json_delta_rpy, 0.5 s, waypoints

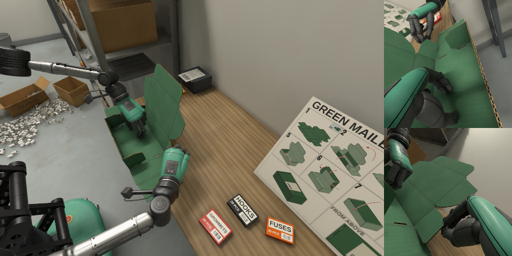R 602 -206 850, 51 53 -68, 48 49 73, 0, tips 15 42 124, 23 49 125, 6 49 125, -10 40 65, -22 39 58. L 536 7 817, 1 0 -100, -27 96 0, 40, tips 15 -19 124, 24 -74 125, 6 -75 125, -10 -40 66, -21 -39 60. Base. Camera 419 -568 1394, 39 58 -72, 83 -56 1

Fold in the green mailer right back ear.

{"right": {"position": {"x": -29.9, "y": 42.7, "z": 15.3}, "rotation": {"roll": -11.7, "pitch": 11.8, "yaw": -5.2}, "thumb": {"thumb_x": 0.9, "thumb_y": 2.1, "thumb_z": -0.1}, "index": {"index_x": 0.1, "index_y": -1.5, "index_z": -0.5}, "middle": {"middle_x": 0.5, "middle_y": -0.8, "middle_z": -1.0}, "ring": {"ring_x": 0.1, "ring_y": 1.0, "ring_z": -4.2}, "little": {"little_x": 0.9, "little_y": 1.4, "little_z": -4.0}}, "left": {"position": {"x": -1.8, "y": 4.5, "z": -15.5}, "rotation": {"roll": 1.3, "pitch": 0.6, "yaw": 0.0}, "grip": 0.40, "thumb": {"thumb_x": -1.2, "thumb_y": -1.7, "thumb_z": 0.1}, "index": {"index_x": 0.1, "index_y": -2.4, "index_z": 0.2}, "middle": {"middle_x": 0.0, "middle_y": 1.2, "middle_z": 0.1}, "ring": {"ring_x": 0.0, "ring_y": 0.0, "ring_z": -0.4}, "little": {"little_x": 0.2, "little_y": 0.0, "little_z": 0.0}}, "base": {"forward": -0.1, "left": 0.1, "turn_left": 0.0}}
